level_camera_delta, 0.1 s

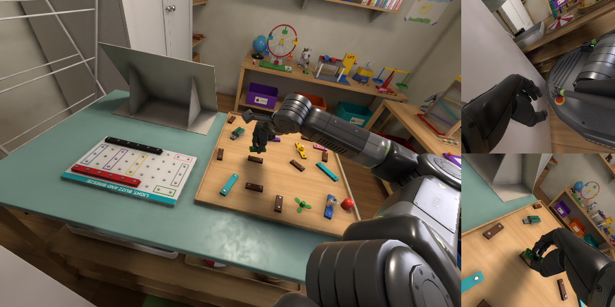R 152 407 504, 0 100 0, -10 0 99, 15, tips 15 32 124, 24 62 125, 6 62 125, -10 42 56, -22 42 51. L -139 807 -314, 8 99 15, 21 13 -97, 31, tips 15 -23 124, 21 -70 126, 4 -70 125, -12 -71 122, -28 -73 109. Base. Head -45 34. Camera 1246, 9 66 74, 99 -14 0

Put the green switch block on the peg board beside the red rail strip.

R440500466499507500486t502520493i499490497m500490496r500502499l500500500 L500500500500500500499t500500500i500500500m500500500l500499500 B500500500
